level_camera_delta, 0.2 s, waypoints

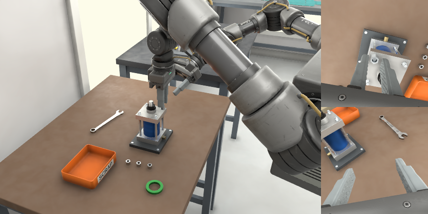R 34 557 1042, -69 50 -52, -60 0 80, 70. L 6 514 866, 0 100 -1, -36 -1 -93, 21. Base. Camera 658, 0 53 85, 100 0 0

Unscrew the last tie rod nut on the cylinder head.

R500500500 L500514499501501500500 B500500500
